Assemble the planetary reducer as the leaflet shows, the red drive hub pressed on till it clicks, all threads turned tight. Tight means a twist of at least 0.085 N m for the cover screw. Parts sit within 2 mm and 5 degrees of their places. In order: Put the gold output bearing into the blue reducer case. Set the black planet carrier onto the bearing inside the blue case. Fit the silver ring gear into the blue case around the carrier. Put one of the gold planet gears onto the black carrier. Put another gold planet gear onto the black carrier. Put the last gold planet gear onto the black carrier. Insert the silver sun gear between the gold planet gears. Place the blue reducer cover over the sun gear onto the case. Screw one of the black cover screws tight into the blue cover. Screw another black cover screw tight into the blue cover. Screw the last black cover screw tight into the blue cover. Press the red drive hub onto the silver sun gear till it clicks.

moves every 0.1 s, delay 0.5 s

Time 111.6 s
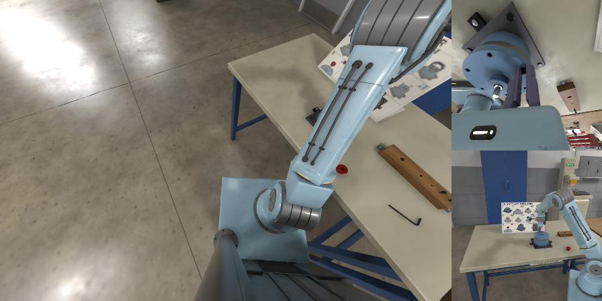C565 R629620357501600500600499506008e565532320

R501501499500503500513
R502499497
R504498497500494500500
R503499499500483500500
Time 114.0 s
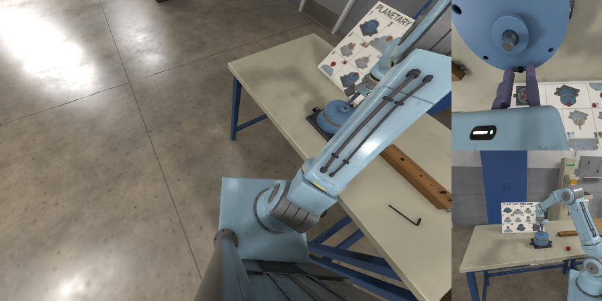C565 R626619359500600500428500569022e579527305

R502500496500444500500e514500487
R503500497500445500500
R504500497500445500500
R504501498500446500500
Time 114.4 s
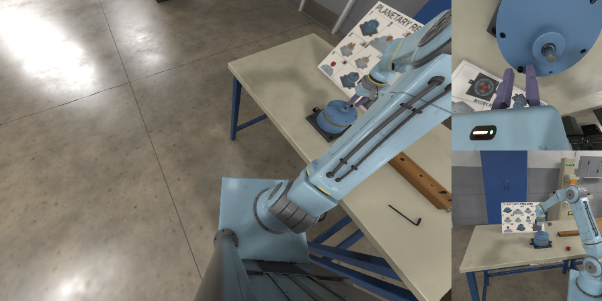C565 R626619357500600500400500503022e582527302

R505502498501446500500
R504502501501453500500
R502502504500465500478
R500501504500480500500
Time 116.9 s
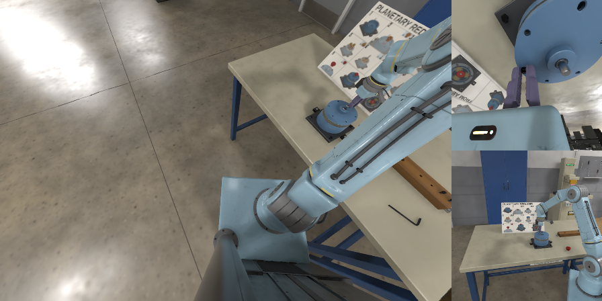C565 R627620357499600500400499492009e583527302

R502500499499557500500
R502500498499558501500
R502501498500558501500
R502501498500558501500
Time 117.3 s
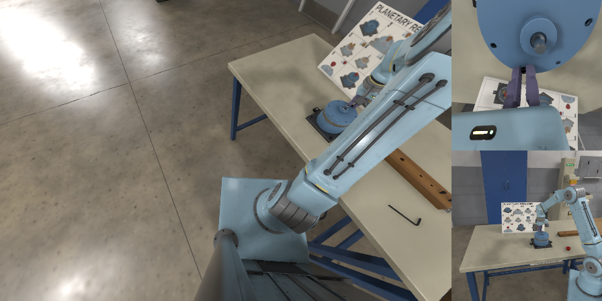C565 R627620358499600501421499561009e580527305

R501501497499558501500
R501501497499557501500
R500501497499558501500
R499501497499559501500
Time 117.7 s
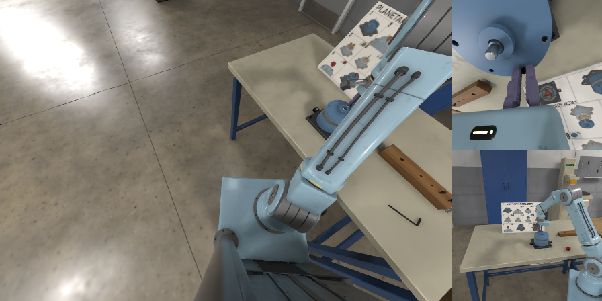C565 R628620358500600501506499600009e573529311

R498501497500558501500
R499501498500551501500e490506511
R500501498500539501500
R500501499500524501500
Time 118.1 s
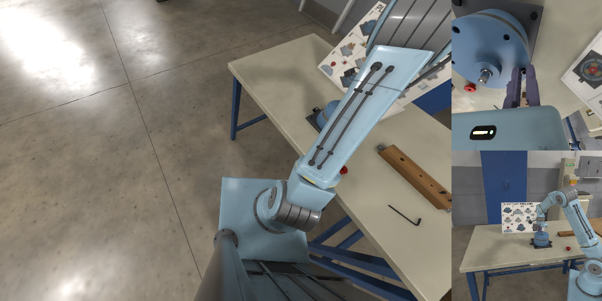C565 R629620358501600501580499560009e568531317

hold
R500501500500502500500
hold
hold
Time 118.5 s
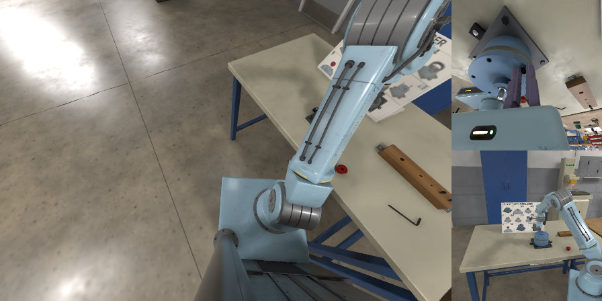C565 R629620357501600500600499493009e564533321

R500501500500500500510
R500500501500500500508
R501499501
R501497500
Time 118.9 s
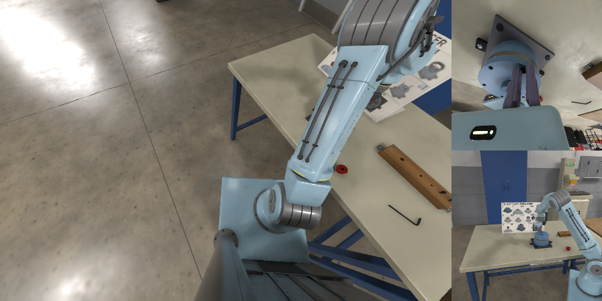C565 R629620357500600500596500472009e563534323

R501490499
R501482498500499500506
R506477492500495500500
R513478483500491500500
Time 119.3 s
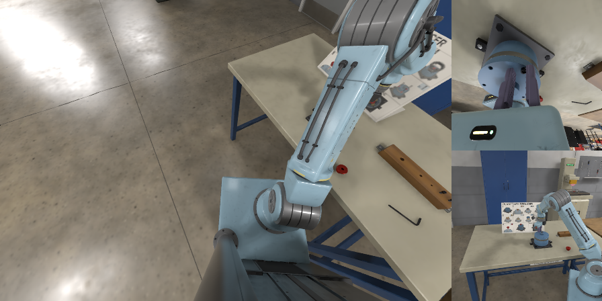C565 R629620357500600500596500472019e563534323

R522490470500485500500
R528503461500479499500
R531510458500476499500
R532511456500476500500
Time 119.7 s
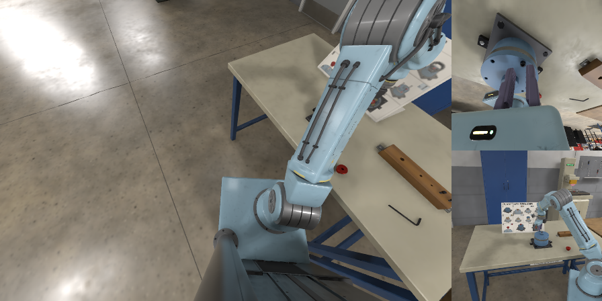C565 R630613355500600500597500475024e563531319

R531510457500476500500
R531510457500476500500
R531510457500477499500
R532511457499477499500
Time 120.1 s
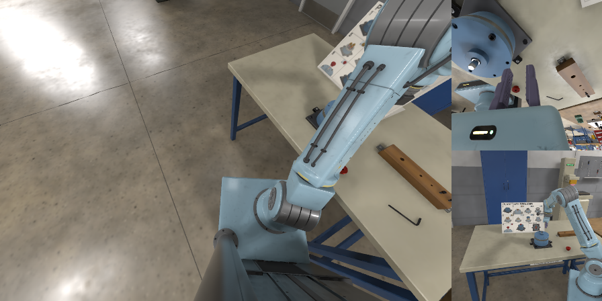C565 R642612340501600500600499504024e571528312

R531510456499476499500
R531510457500476500500
R531510457500476500500
R532511456500476499500
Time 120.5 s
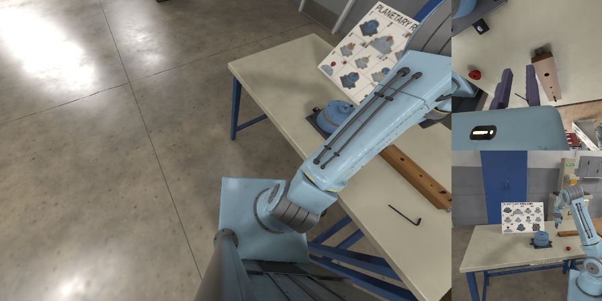C565 R654616323500600501594500535024e581528306

R532510456500476499500
R531510457499476499500
R530509459499477500500
R527508462500480500500
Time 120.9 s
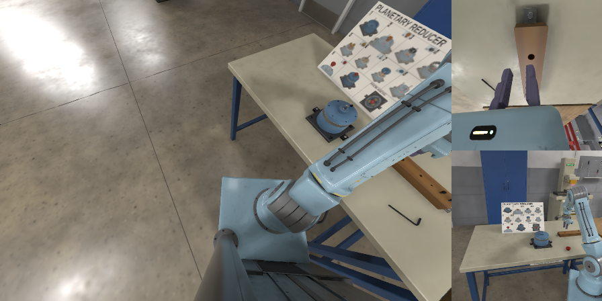C565 R667621304500600500575500566024e593531298

R520507471500485499500
R513505482500490499500
R506502492500495500500
R503500497
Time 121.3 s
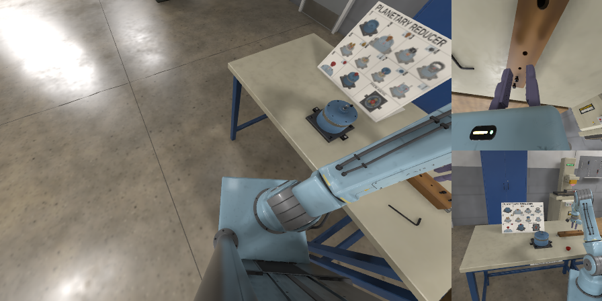C565 R681626285500600500547500588024e606536288

hold
hold
R497505500
R494509499
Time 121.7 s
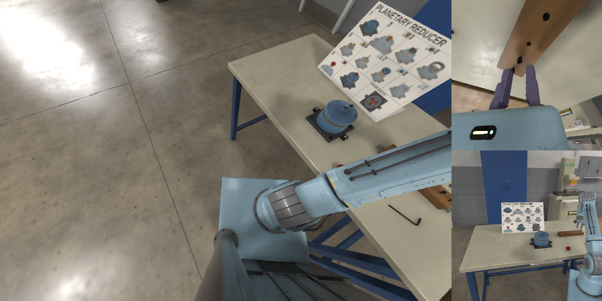C565 R689628274500600500528500596024e615540280

R495510499
R497510500
R498510500
R499508499
R500505499
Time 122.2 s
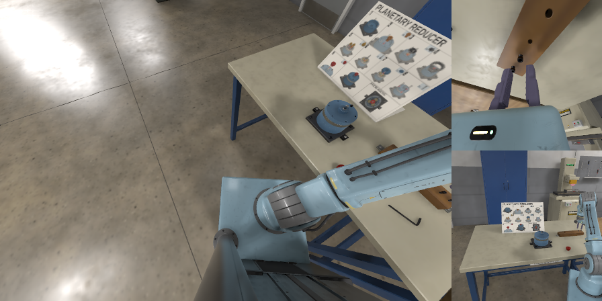C565 R689629274500600500527500596024e616541280

R500502500
hold
R500499500500500500476
R500500500
